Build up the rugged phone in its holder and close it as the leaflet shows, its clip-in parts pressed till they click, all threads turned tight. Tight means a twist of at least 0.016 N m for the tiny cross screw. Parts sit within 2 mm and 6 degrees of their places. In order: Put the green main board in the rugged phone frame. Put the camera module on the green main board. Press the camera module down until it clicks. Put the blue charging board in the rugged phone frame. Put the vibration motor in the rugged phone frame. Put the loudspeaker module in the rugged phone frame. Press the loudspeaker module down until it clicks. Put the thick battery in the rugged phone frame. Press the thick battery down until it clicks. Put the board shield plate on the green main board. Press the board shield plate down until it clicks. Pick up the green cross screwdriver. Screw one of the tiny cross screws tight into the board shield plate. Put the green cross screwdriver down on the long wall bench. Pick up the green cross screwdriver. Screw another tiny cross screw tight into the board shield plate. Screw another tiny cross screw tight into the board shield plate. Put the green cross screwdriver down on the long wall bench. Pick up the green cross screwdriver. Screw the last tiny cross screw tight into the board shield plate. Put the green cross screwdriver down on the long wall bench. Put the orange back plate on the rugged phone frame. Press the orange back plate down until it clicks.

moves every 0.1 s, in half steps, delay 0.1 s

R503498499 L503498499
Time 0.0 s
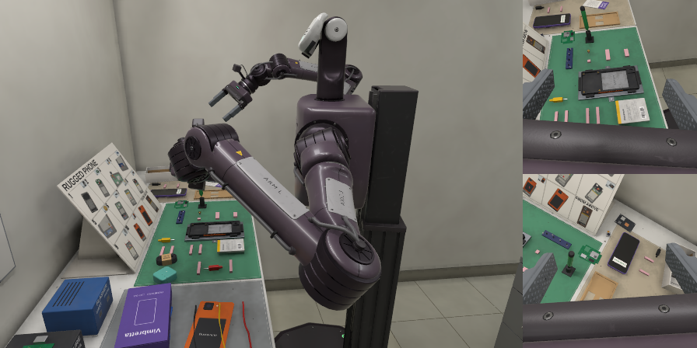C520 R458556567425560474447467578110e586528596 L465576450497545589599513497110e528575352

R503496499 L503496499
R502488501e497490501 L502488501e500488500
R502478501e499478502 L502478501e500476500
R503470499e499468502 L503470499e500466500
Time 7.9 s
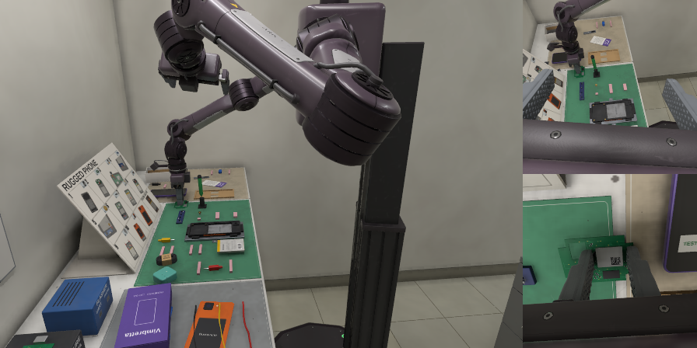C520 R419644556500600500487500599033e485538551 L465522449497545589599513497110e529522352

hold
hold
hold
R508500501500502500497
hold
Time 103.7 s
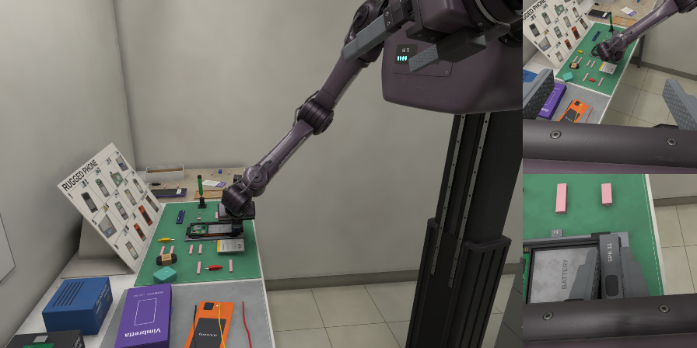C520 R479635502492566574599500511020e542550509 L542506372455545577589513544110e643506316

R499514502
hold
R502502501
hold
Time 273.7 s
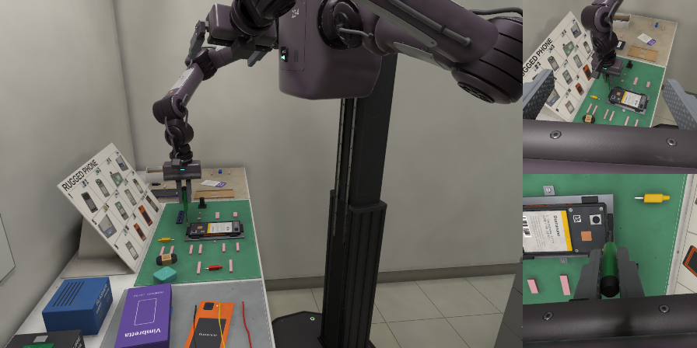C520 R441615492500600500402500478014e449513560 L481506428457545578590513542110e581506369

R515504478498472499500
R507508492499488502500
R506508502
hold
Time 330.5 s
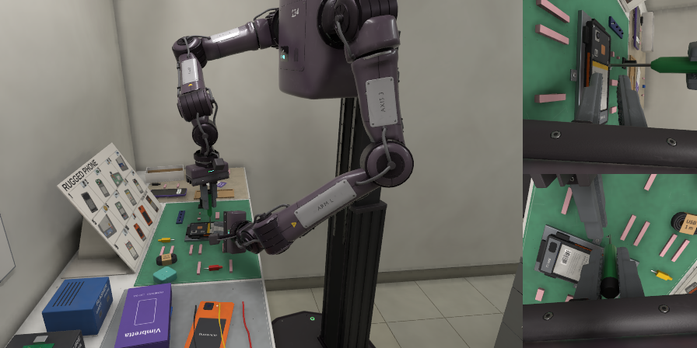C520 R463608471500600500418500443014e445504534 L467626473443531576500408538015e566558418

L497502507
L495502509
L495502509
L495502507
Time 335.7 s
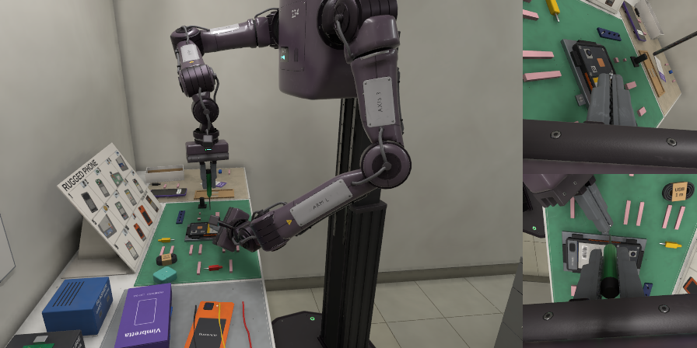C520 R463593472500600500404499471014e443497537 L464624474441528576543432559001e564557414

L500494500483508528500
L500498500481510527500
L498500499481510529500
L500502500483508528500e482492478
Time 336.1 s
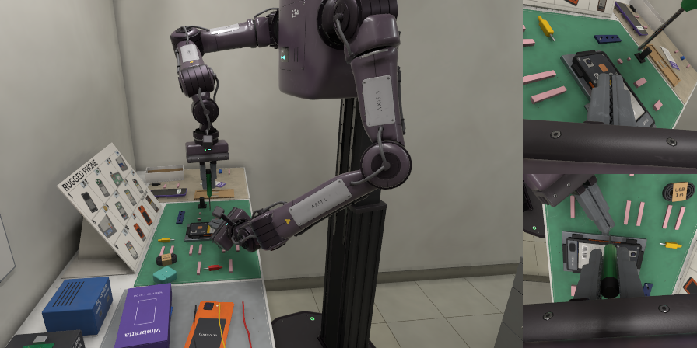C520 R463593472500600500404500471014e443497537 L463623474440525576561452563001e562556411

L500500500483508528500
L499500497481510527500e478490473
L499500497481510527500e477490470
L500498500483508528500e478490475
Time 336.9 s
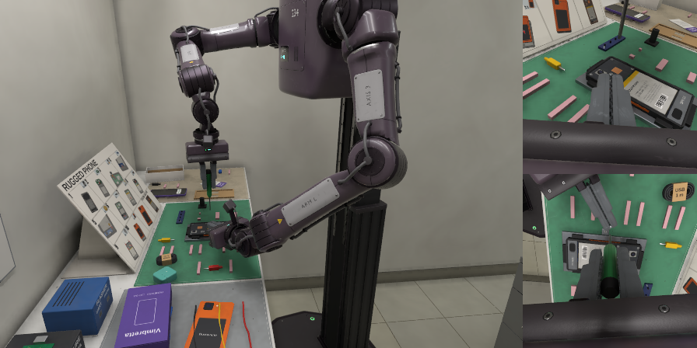C520 R463593472500600500404500471014e443496537 L462623473441521578580499560001e554552401

L502498501500500500500
hold
hold
hold
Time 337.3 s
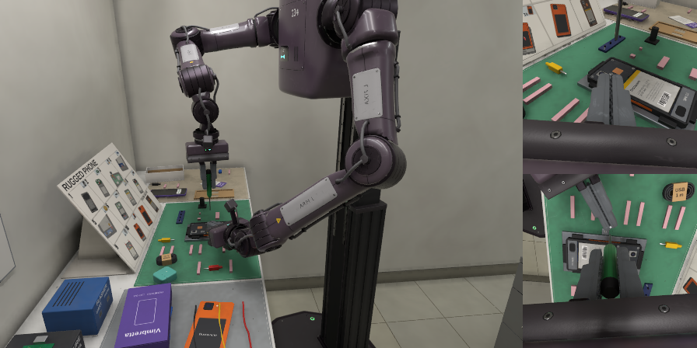C520 R463593472500600500404500471014e443496537 L462623473441521578580500560001e555552401

R500502500500518500500
R498508499500536500500
R499510502498540499500
R499512502498540499500
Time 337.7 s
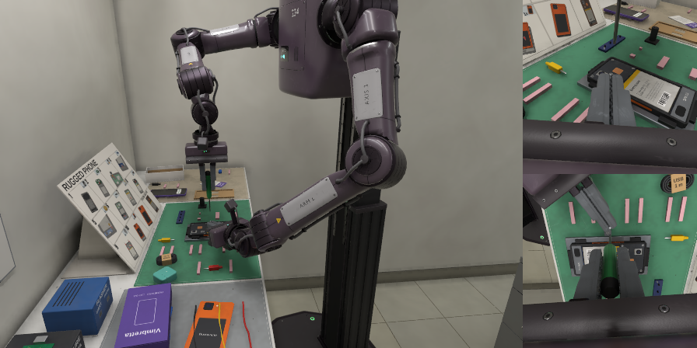C520 R463595472500600500401500488014e443498537 L462623473441521578580500560001e555552401

R499512502500540500500 L503500503
R499510502500538500500
R502506501500522500500
hold
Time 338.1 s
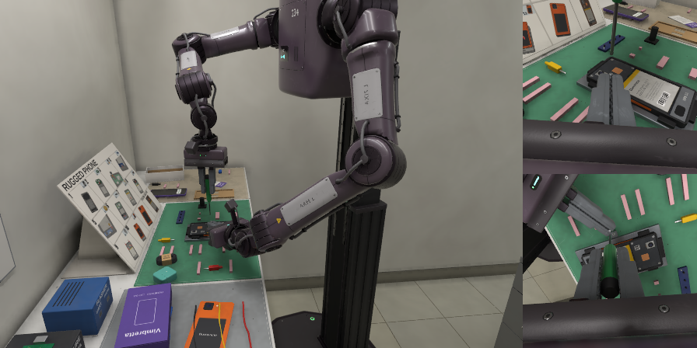C520 R462597472500600500402500517014e444502538 L462624473441521578580500560001e555552401

hold
hold
R503506503499504502500
R505512504499508502500
R503512503500506500500
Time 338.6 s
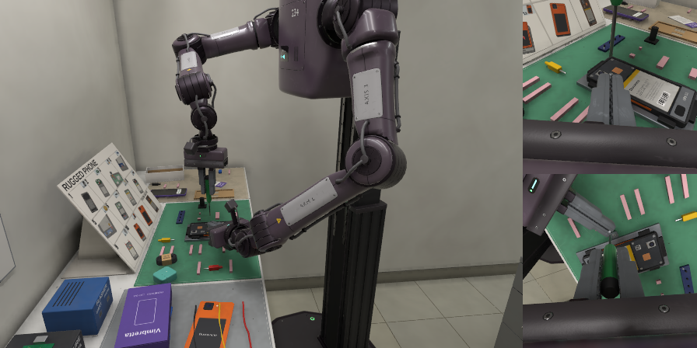C520 R462598472500600500402500519014e444502538 L462624473441521578580500560001e555552401

R501508503
R502504501
R502504501
R501504503
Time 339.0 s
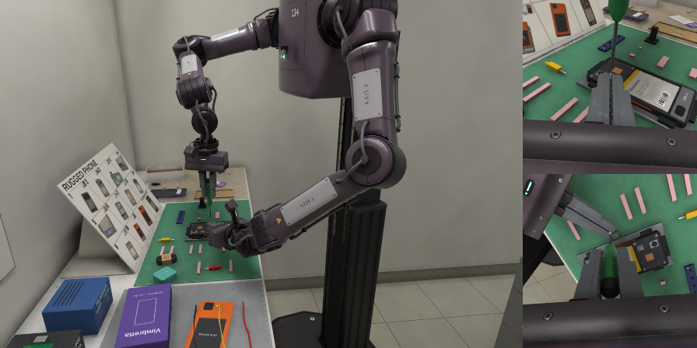C520 R463600472500600500402500521014e444504537 L462624473441521578580500560001e555552401

R501504503
hold
hold
hold
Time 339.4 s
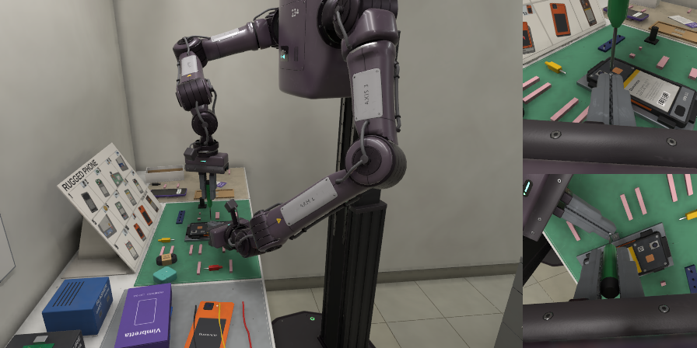C520 R463601472500600500402500521014e445504537 L462624473441521578580500560001e555552401

R502500501
R502504501
R501504503
R501502503
R501502503
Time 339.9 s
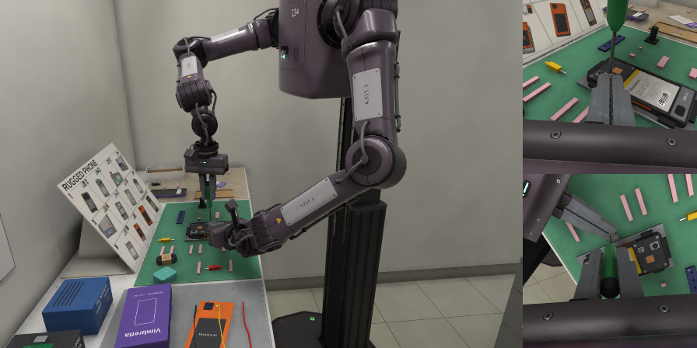C520 R462602472500600500402500521014e445505537 L462624473441521578580500560001e555552401

hold
hold
hold
R502500501
hold
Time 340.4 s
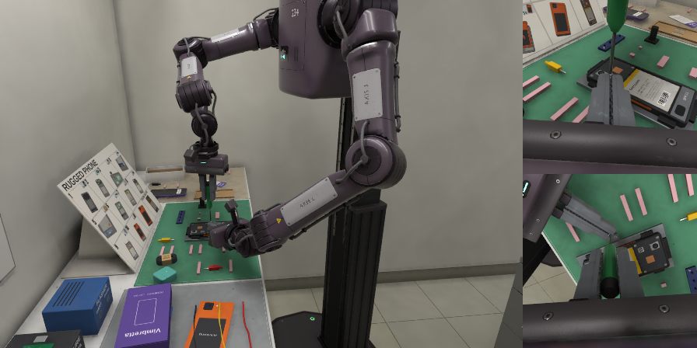C520 R462602472500600500402500521014e445505537 L462624473441521578580500560001e555552401

hold
R503500503
hold
hold
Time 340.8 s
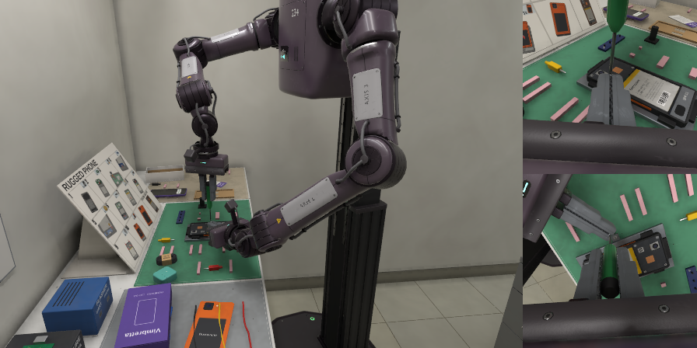C520 R463602472500600500402500521014e445505537 L462624473441521578580500560001e555552401

hold
R504502501
hold
hold
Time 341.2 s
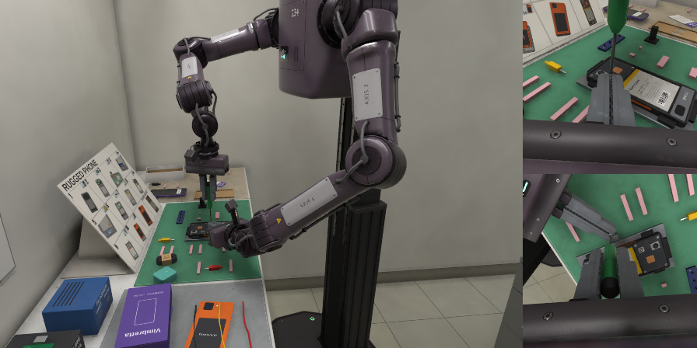C520 R463603472499600500402499521014e445505537 L462624473441521578580500560001e555552401

R501500503
hold
hold
hold
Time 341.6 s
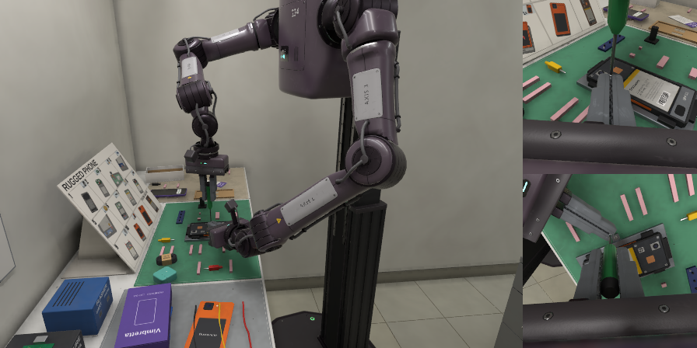C520 R463603472500600500402500521014e445505538 L462624473441521578580500560001e555552401

L502498501500500500519
hold
hold
hold
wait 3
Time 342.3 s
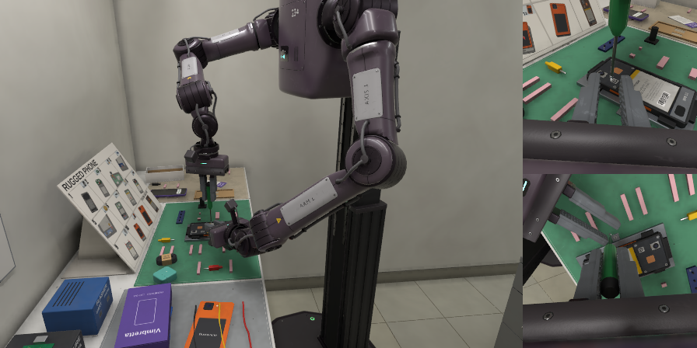C520 R463603472500600500402500521014e445505538 L462623473441521578580500560020e555552401

R502498501
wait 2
R502494501
R502488501
R501484503
R501482503 L503498499
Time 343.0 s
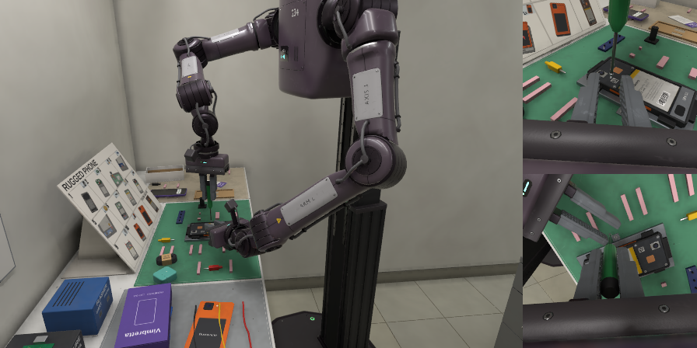C520 R463602472500600500402500521014e445505537 L462624473441521578580500560020e555552401

R501484503 L511494489
R501490503 L518492479e505486474
R504494501 L520492475e504482467
L519492477e502484473
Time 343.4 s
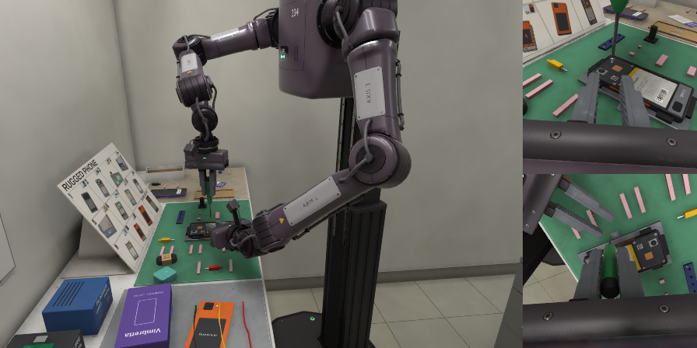C520 R463599472500600500402500521014e444503538 L465623470441521578580500560020e556549396

L512494490e501490485
hold
hold
L499498502
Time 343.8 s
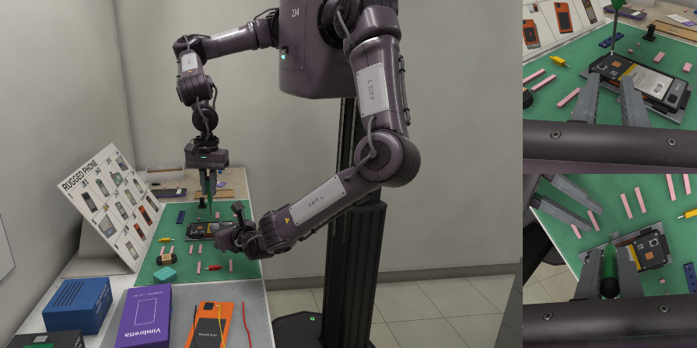C520 R463599472500600500402500521014e444503538 L467622467441521578580500560020e557548394

hold
L502500501
R495498509500496500500
R484498526500486500500
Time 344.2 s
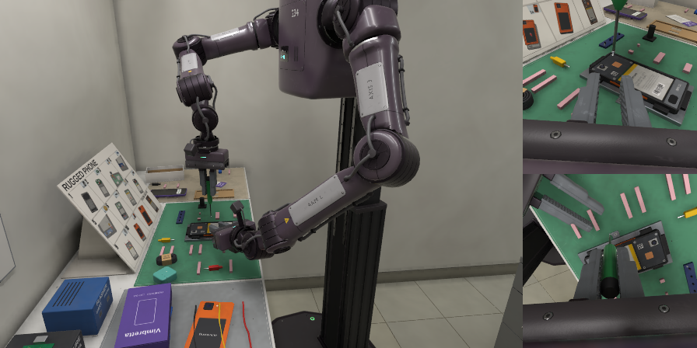C520 R463599472500600500402500521014e444503538 L466622467441521578580500560020e557548394

R472500545500476500500
R464504563500466500500
R460520568500462500500
R461544564498466499500
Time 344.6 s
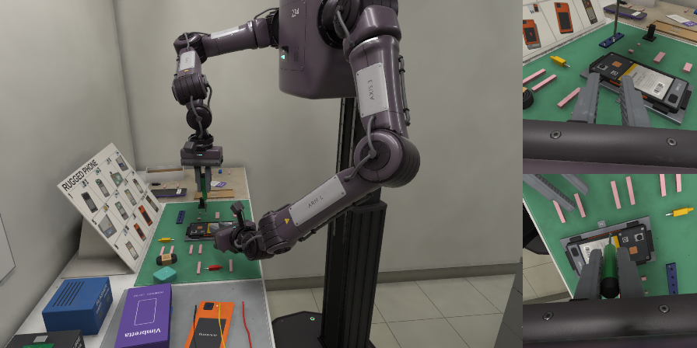C520 R456600483500600500400500500014e444500550 L467622467441521578580500560020e557548394

R462554561500466500500
R459548564500462500500
R462538561499464502500
R467528554499470502500
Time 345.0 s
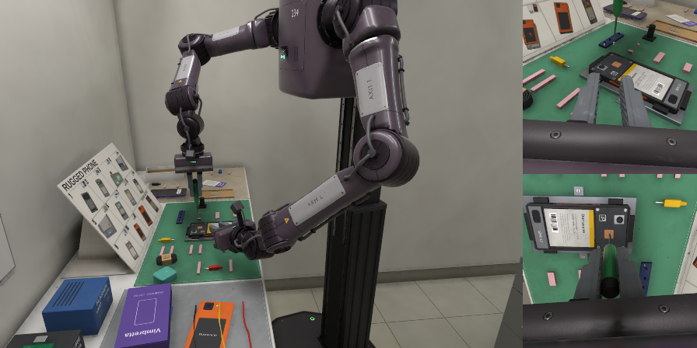C520 R447611497500600500404500472014e446501560 L466622467441521578580500560020e557548394

R477522538500478500500
R491518518500488500500
R498512506
hold
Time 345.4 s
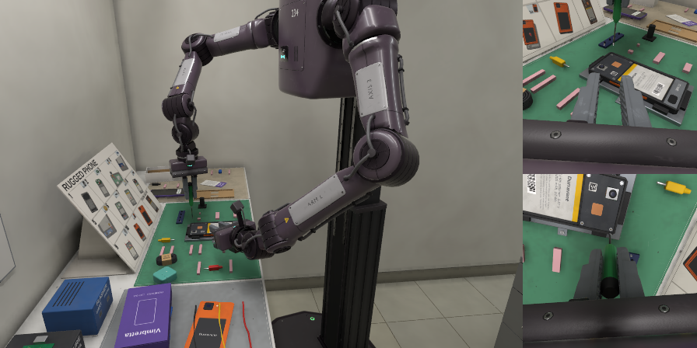C520 R442615504500600500409500460014e446501563 L466622468441521578580500560020e557548394

hold
hold
hold
R504506501
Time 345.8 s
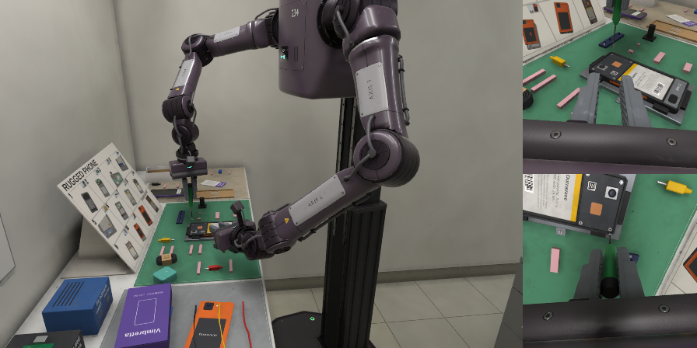C520 R442616504500600500409500459014e446501563 L467622467441521578580500560020e557548394

R504514501
R503514499
R501508498
R502504501
